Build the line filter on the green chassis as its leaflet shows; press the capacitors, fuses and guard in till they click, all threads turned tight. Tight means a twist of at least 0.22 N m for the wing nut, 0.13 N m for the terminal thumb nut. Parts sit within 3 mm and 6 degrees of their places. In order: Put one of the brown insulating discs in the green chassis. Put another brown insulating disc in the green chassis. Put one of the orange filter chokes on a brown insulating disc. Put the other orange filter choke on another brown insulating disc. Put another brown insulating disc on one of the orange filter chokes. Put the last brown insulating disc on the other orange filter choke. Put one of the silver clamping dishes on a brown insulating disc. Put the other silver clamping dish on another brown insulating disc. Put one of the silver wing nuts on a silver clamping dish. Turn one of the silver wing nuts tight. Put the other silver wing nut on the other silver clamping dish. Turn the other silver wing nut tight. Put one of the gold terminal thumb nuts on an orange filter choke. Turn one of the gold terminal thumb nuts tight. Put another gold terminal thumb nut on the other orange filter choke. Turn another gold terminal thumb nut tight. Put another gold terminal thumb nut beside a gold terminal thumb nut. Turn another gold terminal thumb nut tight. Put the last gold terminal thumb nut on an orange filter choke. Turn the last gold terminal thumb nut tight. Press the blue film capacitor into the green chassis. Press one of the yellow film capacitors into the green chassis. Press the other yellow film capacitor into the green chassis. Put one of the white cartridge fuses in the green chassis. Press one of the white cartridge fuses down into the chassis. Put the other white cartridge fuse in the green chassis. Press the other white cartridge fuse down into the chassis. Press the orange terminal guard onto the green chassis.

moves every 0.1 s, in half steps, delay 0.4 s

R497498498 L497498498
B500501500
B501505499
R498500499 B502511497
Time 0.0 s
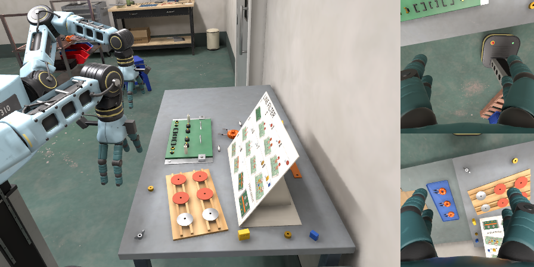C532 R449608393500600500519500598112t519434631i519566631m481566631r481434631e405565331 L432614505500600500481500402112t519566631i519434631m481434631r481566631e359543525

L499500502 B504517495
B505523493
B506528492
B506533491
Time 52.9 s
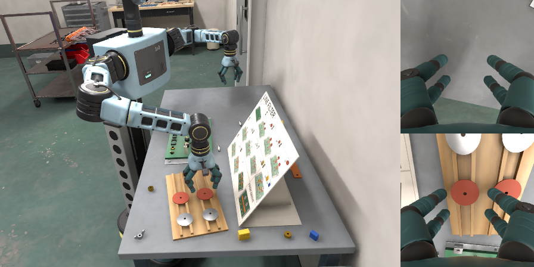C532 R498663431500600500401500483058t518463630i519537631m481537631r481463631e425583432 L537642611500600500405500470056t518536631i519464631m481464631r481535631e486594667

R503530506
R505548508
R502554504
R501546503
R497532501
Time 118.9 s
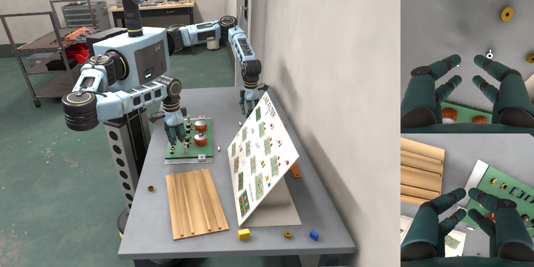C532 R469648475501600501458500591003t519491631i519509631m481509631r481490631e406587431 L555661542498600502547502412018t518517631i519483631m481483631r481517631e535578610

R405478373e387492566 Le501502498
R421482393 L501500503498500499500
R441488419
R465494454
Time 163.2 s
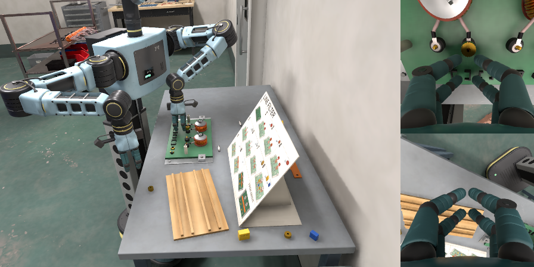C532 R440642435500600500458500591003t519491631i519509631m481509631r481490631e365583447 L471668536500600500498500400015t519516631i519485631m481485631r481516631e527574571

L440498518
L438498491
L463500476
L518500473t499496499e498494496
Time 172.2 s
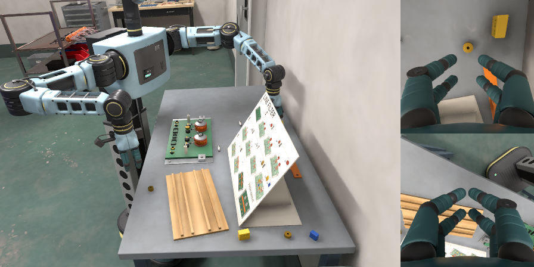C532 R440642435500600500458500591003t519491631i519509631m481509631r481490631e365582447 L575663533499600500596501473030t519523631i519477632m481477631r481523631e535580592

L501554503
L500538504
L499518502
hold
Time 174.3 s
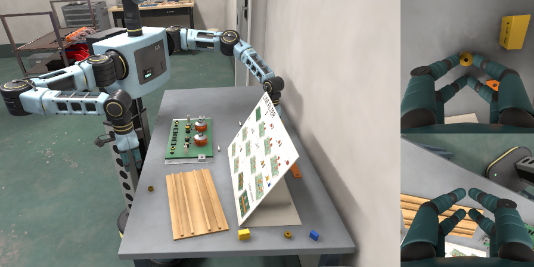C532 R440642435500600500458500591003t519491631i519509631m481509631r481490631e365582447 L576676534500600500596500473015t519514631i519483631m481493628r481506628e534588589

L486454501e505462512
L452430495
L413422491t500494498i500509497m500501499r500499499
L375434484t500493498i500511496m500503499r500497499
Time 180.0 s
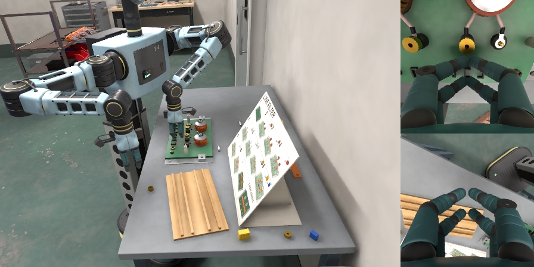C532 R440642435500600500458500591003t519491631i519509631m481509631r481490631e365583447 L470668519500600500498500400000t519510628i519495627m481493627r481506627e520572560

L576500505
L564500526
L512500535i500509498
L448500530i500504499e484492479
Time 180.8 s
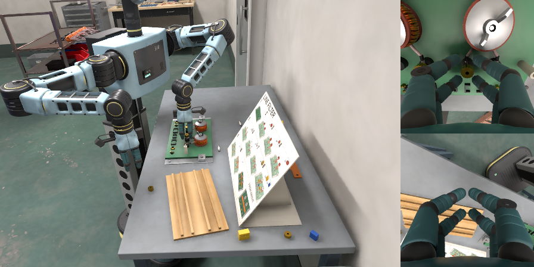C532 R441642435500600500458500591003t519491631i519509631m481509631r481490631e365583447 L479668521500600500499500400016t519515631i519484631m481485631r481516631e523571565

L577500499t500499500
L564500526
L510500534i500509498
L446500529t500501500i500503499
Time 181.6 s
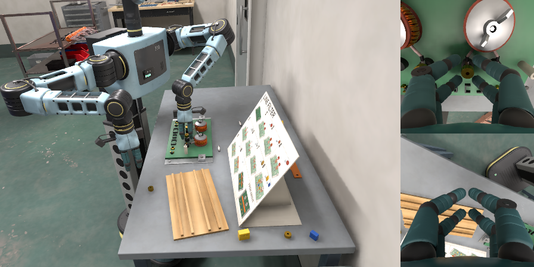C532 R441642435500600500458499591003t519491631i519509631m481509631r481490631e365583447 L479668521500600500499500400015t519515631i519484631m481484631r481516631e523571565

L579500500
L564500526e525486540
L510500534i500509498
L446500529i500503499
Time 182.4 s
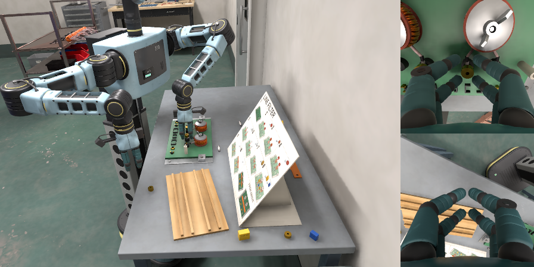C532 R441642435500600500458500591003t519491631i519509631m481509631r481490631e365582447 L479668521500600500499500400015t519516631i519484631m481484631r481516631e523570565

L577500499
L564500526
L510500534i500508498
L446500529
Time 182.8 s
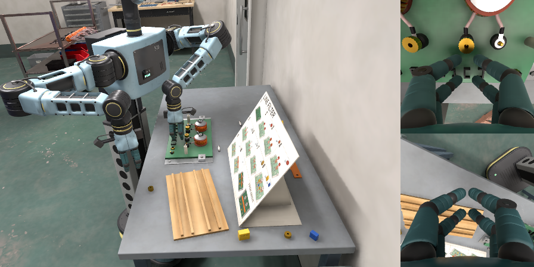C532 R440642435500600500458500591003t519491631i519509631m481509631r481490631e365582447 L471668518501600500498500400015t519515631i519485631m481484631r481516631e521572561

L420498506
L435498480t500499500
L488498472t500494499i500499500
L554498476i500499500
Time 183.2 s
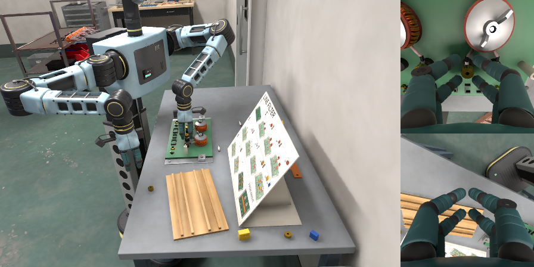C532 R441642435500600500458499591003t519491631i519509631m481509631r481490631e365582447 L479668521500600500499500400015t518515631i519484631m481484631r481516631e524571565

L577500499e526492539
L564500526i500502499e528486544
L509500533t500501500i500509498e509486517
L446500529i500504499e486496480
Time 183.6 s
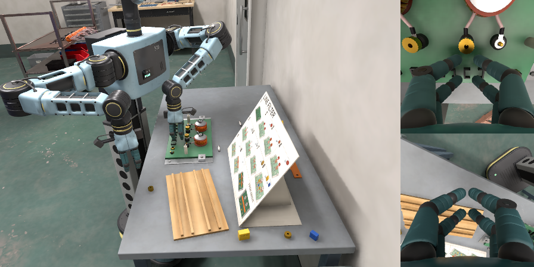C532 R440642435500600500458500591003t519491631i519509631m481509631r481490631e365582447 L471668518501600500498500400015t519516631i519484631m481484631r481516631e521573561

L420498506i500501500e469504454
L435498480
L488500472t499493498
L554500476t500498499
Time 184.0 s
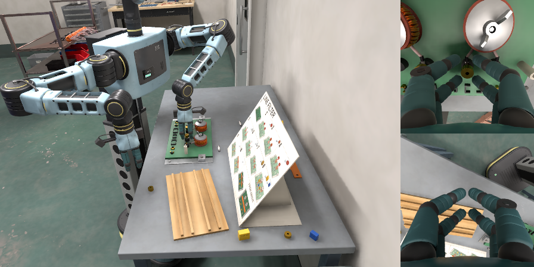C532 R441642435500600500458499591003t519491631i519509631m481509631r481490631e365582447 L479668521500600500499500400015t519515631i519484631m481484631r481516631e523571565

L579500500t500499500
L564500526
L510500534i500509498
L446498529i500504499
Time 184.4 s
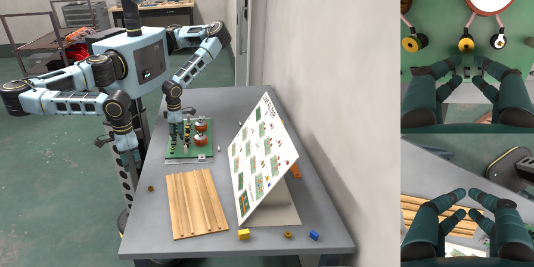C532 R440642435500600500458500591003t519491631i519509631m481509631r481490631e365582447 L471668518501600500498500400015t519515631i519484631m481484631r481516631e521572561

L420498506i500501500
L435498480
L488500472
L554498476
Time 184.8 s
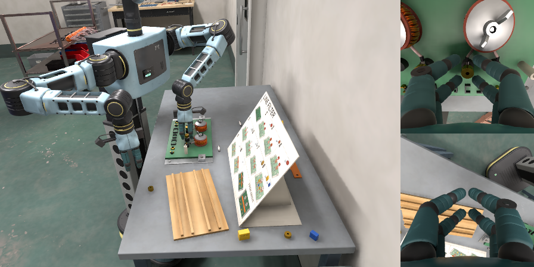C532 R441642435500600500458500591003t519491631i519509631m481509631r481490631e365582447 L479668521500600500499500400015t519515631i519484631m481484631r481516631e524571565

L577500499
L562500525
L529500533i500509498
Li500503499
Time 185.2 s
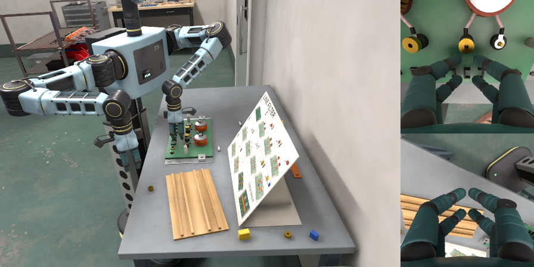C532 R440642435500600500458500591003t519491631i519509631m481509631r481490631e365582447 L471668518501600500498500400015t519516631i519484631m481484631r481516631e521573561

L498498515
hold
hold
L501500503
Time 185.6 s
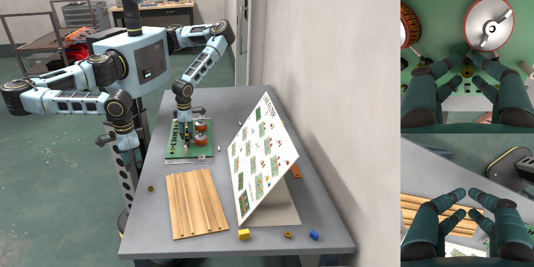C532 R441642435500600500458499591003t519491631i519509631m481509631r481490631e365582447 L481668521500600500498500400015t519515631i519484631m481484631r481516631e525571567

hold
hold
hold
L499500502
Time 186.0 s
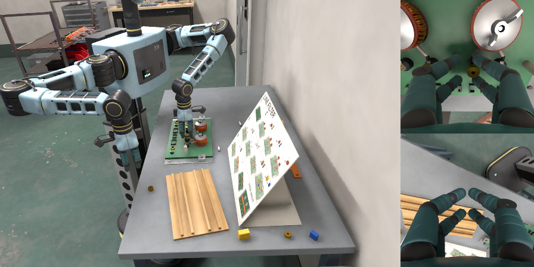C532 R440642435500600500458500591003t519491631i519509631m481509631r481490631e365582447 L480668522500600500498500400015t519515631i519485631m481484631r481516631e525571568

hold
hold
L459500503e483498474
L425500502
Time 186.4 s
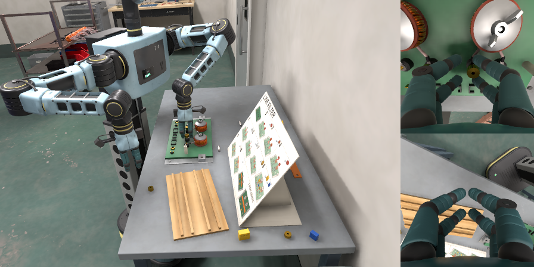C532 R440642435500600500458500591003t519491631i519509631m481509631r481490631e365582447 L480668522500600500498500400015t519515631i519485631m481484631r481516631e525571568

L425500486
L454500475
L521498473
L571498486
L573500515
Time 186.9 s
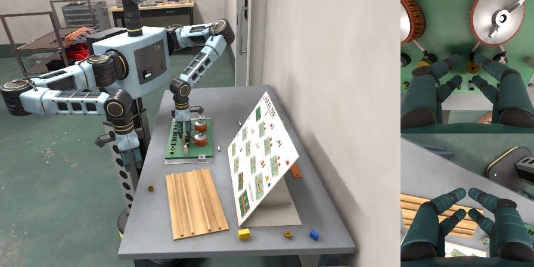C532 R441642435500600500458499591003t519491631i519509631m481509631r481490631e365582447 L474668521500600500498500400021t520521633i519485631m481484631r481516631e521572562

L545500531
L475500534i500506499
L428500520i500502499
L425498493i500501500
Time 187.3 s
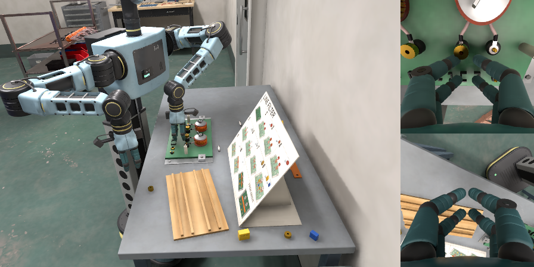C532 R440642435500600500458500591003t519491631i519509631m481509631r481490631e365582447 L476668518500600501499501400022t519515631i519477633m481484631r481516631e523572565

L456500476
L522498471
L571500486
L574500513
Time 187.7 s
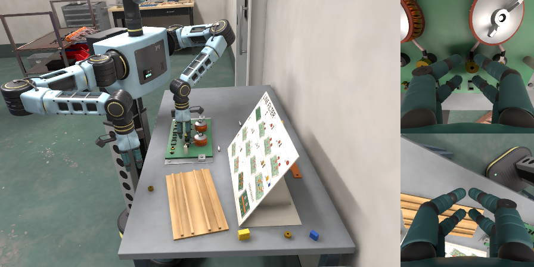C532 R441642435500600500458499591003t519491631i519509631m481509631r481490631e365582447 L474668521500600500498500400020t519521633i519485631m481484631r481516631e522572562

L544500533
L475500534e497490498
L426500519e472496460
L426498491
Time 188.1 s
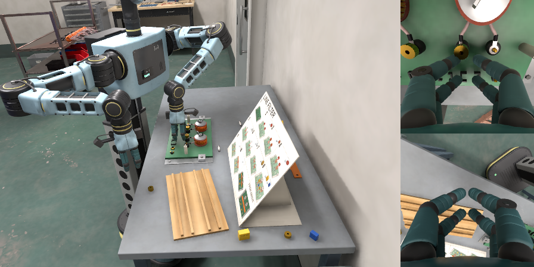C532 R440642435500600500458500591003t519491631i519509631m481509631r481490631e365582447 L476668518500600501499501400022t519515631i519478633m481484631r481516631e524573565

L454500475
L522498474
L571500486
L574500513
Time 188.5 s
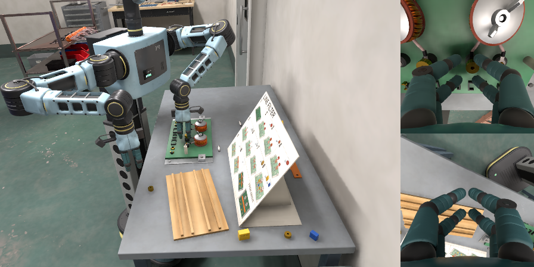C532 R441642435500600500458499591003t519491631i519509631m481509631r481490631e365582447 L474668521500600500498500400021t520521633i519484631m481484631r481516631e521572562

L543500530
L475500534
L426498519
L428498492
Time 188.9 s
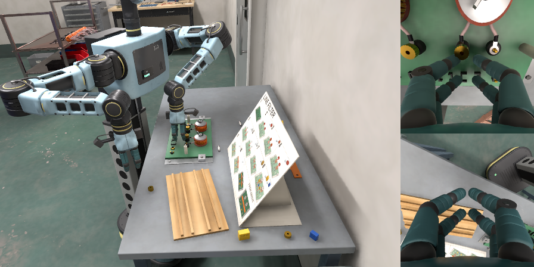C532 R440642435500600500458500591003t519491631i519509631m481509631r481490631e365582447 L476668518500600501499501400022t519515631i519478633m481484631r481516631e523572565

L461500475
L522498474
L561500487
L561500515
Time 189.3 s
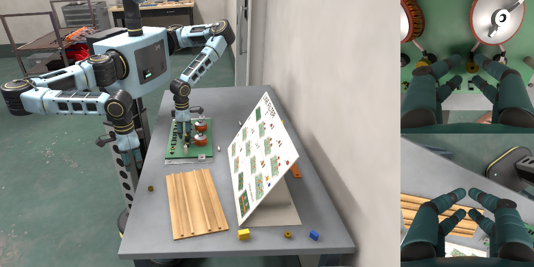C532 R441642435500600500458499591003t519491631i519509631m481509631r481490631e365582447 L474668521500600500498500400021t520521633i519484631m481484631r481516631e522572562

L536500530
L479500532i500505498
L440498518i500502499
L438498491
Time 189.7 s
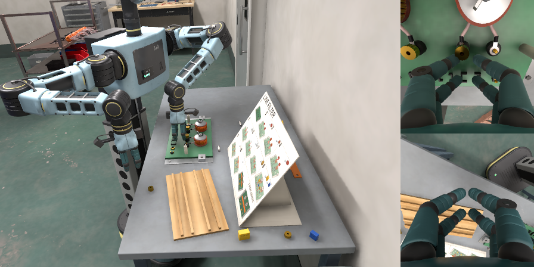C532 R440642436500600500458500591003t519491631i519509631m481509631r481490631e365582447 L476668518500600501499501400021t519515631i519478633m481484631r481516631e523573564

L463500476
L518498473t499495498
L558500488t500499499e515494523
L559500514
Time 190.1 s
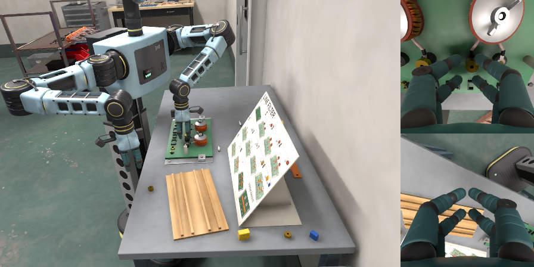C532 R441642435500600500458499591003t519491631i519509631m481509631r481490631e365582447 L474668521500600500498500400021t519521633i519485631m481484631r481516631e522573562

L536500530
L480500530t500501501i500506499
L440498518i500502500
L440498492
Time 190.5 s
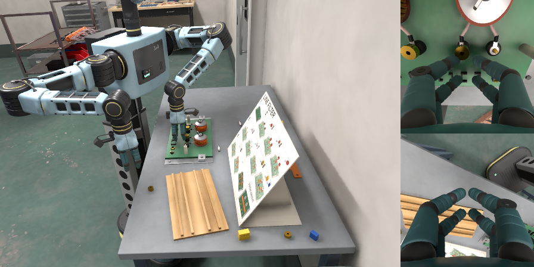C532 R440642436500600500458500591003t519491631i519509631m481509631r481490631e365582447 L476668518500600501499501400021t519515630i519478632m481484631r481516631e523573564

L463500476t499495499
L518500473t499495499
L558500488t500498499
L559500514
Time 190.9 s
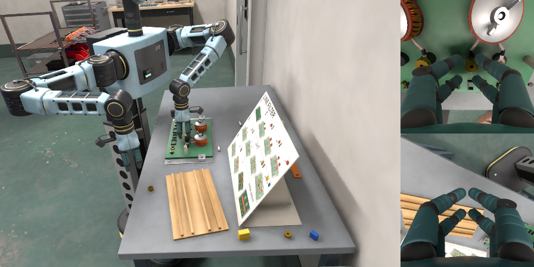C532 R441642435500600500458499591003t519491631i519509631m481509631r481490631e365582447 L474668521500600500498500400020t519521632i519485631m481484631r481516631e522572562

L536500530t500501500
L480500530i500506498
L440498518i500502499
L440498492
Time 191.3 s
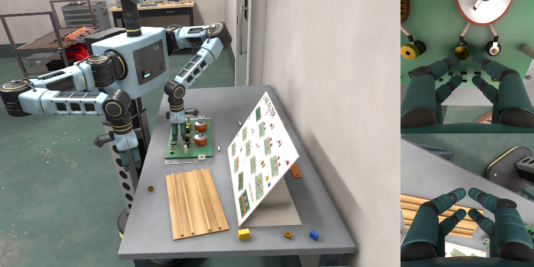C532 R440642435500600500458500591003t519491631i519509631m481509631r481490631e365582447 L476668518500600501499501400021t518515631i519478633m481484631r481516631e523573564

L463498476t499495499
L518498473t500495499
L558500488t500498499
L558500516
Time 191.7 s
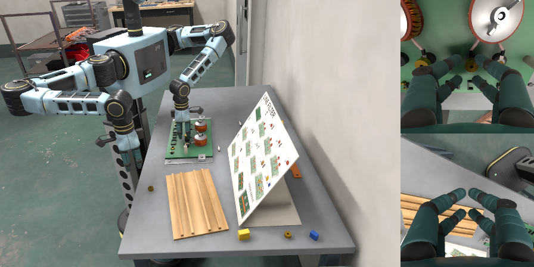C532 R441642435500600500458499591003t519491631i519509631m481509631r481490631e365582447 L474668521500600500498500400020t519521632i519485631m481484631r481516631e522573562

L537500531t500501500
L480500530
L440500518t500505500i500497499m500495500r500504500e481498473
L434498501t500505500i500496500e474502461
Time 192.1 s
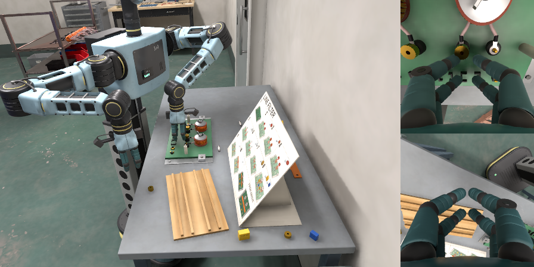C532 R440642435500600500458500591003t519491631i519509631m481509631r481490631e365582447 L476668518500600501499501400021t519515631i519478633m481484631r481516631e523573565

L451498492e479502469
L480498491
Lt500499500
hold
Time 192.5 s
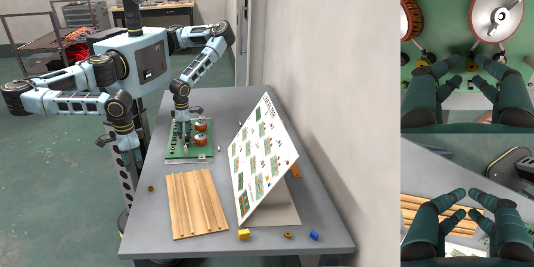C532 R441642435500600500458499591003t519491631i519509631m481509631r481490631e365583447 L474668521500600500498500400024t519522632i519483631m481482631r481517631e522573563

hold
hold
hold
hold
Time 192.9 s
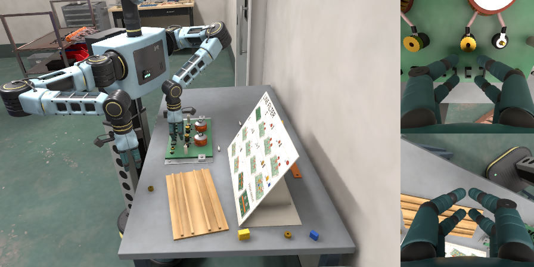C532 R440642435500600500458500591003t519491631i519509631m481509631r481490631e365583447 L470668520500600500498500400024t519520631i519480631m481480631r481519631e520573561

L510500499500484500500t500501500i500499500r500501500
L522500494500464500500
L530500492500436500500
L529500489498422499500t500495500i500505500m500505500r500496500
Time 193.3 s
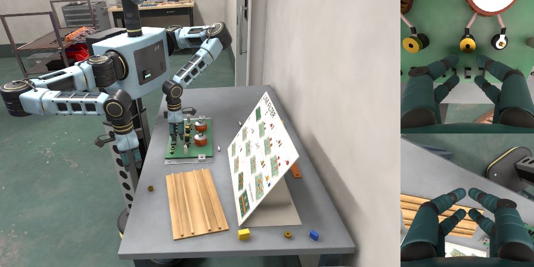C532 R440642435500600500458500591003t519491631i519509631m481509631r481490631e365583447 L470668520500600500498500400024t519520631i519480631m481480631r481520631e520573561

L520500493498438499500t500491500i500505500
Lt500495500i500505500m500505500r500496500
L502500501500490500500t500501500i500505500m500505500r500496500
L501500503i500500499m500505500r500496500
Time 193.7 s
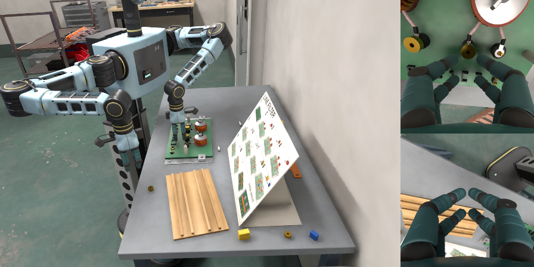C532 R440642435500600500458500591003t519491631i519509631m481509631r481490631e365583447 L473668518500600500522500402025t519521631i519480631m481480631r481520631e522573563

Li500500499r500496500
Lt500493498i500510497m500507497r500493497
Lt500483493i500524489m500520489r500480490
L499500502500502500500i500524489
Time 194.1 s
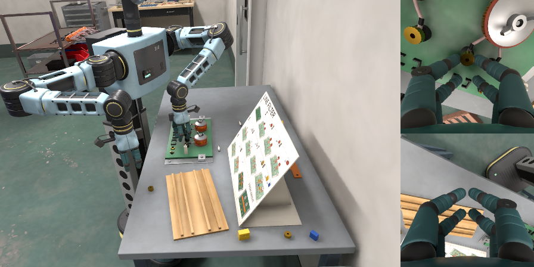C532 R440642435500600500458500591003t519491631i519509631m481509631r481490631e365583447 L475668517500600500542500409018t519517631i519484632m481486631r481515631e522574563

L499500506500518500500m500514493
L499498509500536500500i500524489m500513493
L498498511500550500500t500485494i500525488m500514493r500486493
L498498511500552500500t500482492i500529485m500518489r500482490
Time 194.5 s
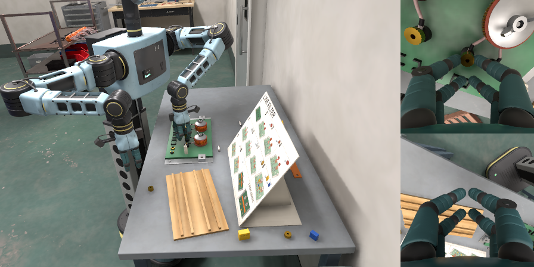C532 R440642435500600500458500591003t519491631i519509631m481509631r481490631e365583447 L475669517500600500542500409014t519515630i519485631m481495628r481506628e522574563

L499498509500538500500t500480490i500533481m500522486r500478486
Lt500478489i500535479m500523484r500477485
Lt500481491i500530483m500519488r500481488
Lt500478489i500534479m500523484r500477485
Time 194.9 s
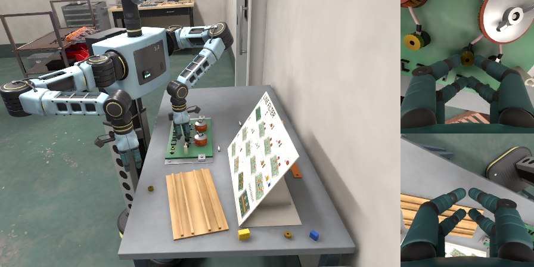C532 R440642435500600500458500591003t519491631i519509631m481509631r481490631e365583447 L475669518500600500523500403014t519515630i519485631m481495628r481506628e523574563

Lt499476487i500538475m500526481r500474481
Lt499473485i500541471m500529477r500470478
Lt499472484i500542469m500531475r500469476
hold
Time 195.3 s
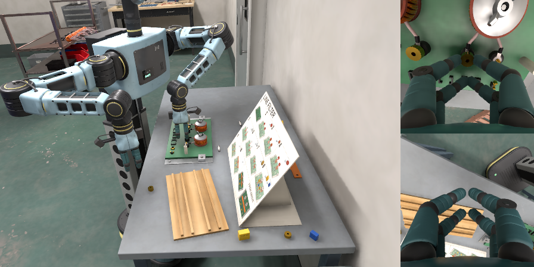C532 R440642435500600500458500591003t519491631i519509631m481509631r481490631e365583447 L475669519500600501511501401013t519514630i519486631m481496627r481506628e523574563

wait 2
L500498507498530499500
L500498512498558499500
L503498515500580500500
L503498515500586500500e503486506
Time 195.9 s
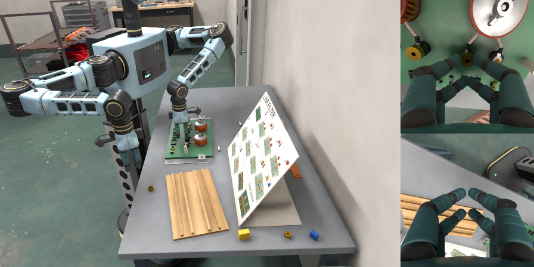C532 R440642435500600500458500591003t519491631i519509631m481509631r481490631e365583447 L475669519500600501511501401012t519514630i519486631m481496627r481505627e523574563

L505498515500588500500
L505498515500582500500
L506498510500558500500
L503498506500532500500
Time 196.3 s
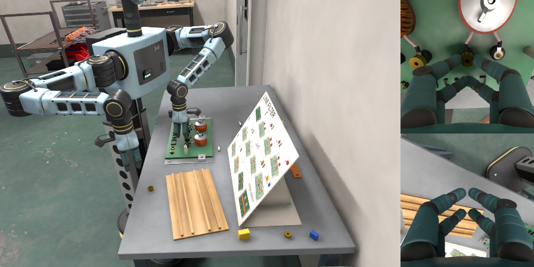C532 R440642435500600500458500591003t519491631i519509631m481509631r481490631e365583447 L475669520500600500479500402012t519514630i519486631m481496627r481505627e523573564

hold
hold
hold
R511518513500498500500t500494500i500506500m500506500r500494500 Lt499479490i500534479m500525483r500475484
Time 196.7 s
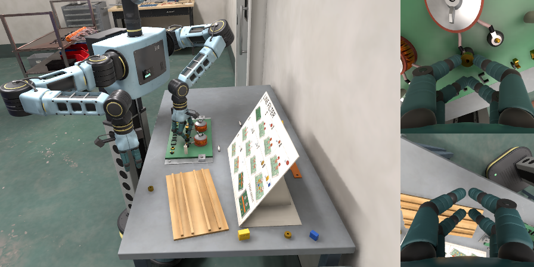C532 R440642435500600500458500591003t519491631i519509631m481509631r481490631e365583447 L476669522500600500441500420013t519514630i519486631m481496627r481505627e524572565

R524540526500496500500t500486500i500514500m500514500r500487500 L501494503t500492497i500513495m500509495r500491495
R546576543500492500500 L505474508t500501500i500499500m500499500r500501500
R561596554498488499500 L518452517t500503500i500497500m500497500r500503500
R556596554r500496500 L552434542t500503500i500496500m500496500r500504500
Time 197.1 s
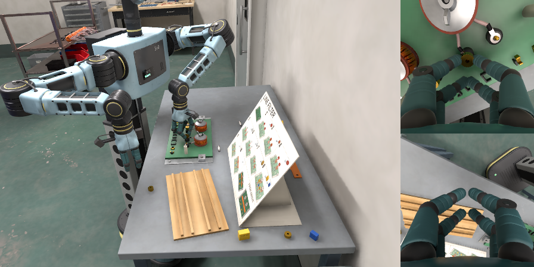C532 R441643436500600500458500591005t519489631i519510631m481510631r481489631e365583447 L476669522500600500439500421013t519514630i519486631m481496627r481505627e524572565

R544576544499492497500 L587434569m500493501r500506501
R525544529 L615444593i500497500m500491502r500508502
L627458607t499501500i500498500m500491502r500508502e530466673
L629468615t499501500m500493502r500507502
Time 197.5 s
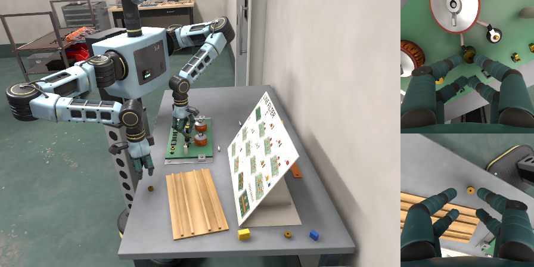C532 R449657443499600500453499588030t519477631i519523631m481522631r481478631e376584439 L479662525500600500438500421018t519518630i519483631m481493628r481509628e526567571

L624472621i500499500m500495501e499516699
L611474630t500501501m500497501r500503501e481562714
L601476640m500498501e453584718
L592476651e420592708
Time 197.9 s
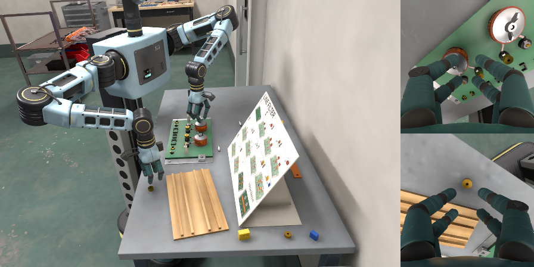C532 R453663446500600500452500588030t519477631i519523631m481523631r481477631e380585437 L500654541500600499438499421023t519519630i519480631m481483630r481517630e532561600

L583476658
L574476662
L564476663
L557476663
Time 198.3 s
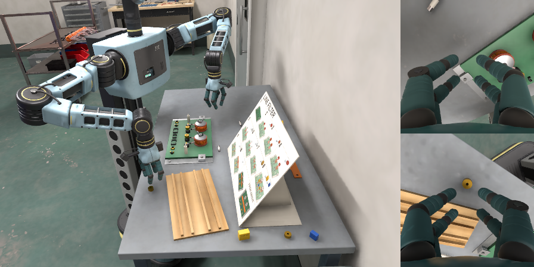C532 R453663446500600500452500588030t519477631i519523631m481523631r481477631e380585437 L519649563500600498438498422025t519520631i519480631m481480631r481520631e525572637

L550478659504500500500
L540482637e398554540
L529486605e429538523
L517492561
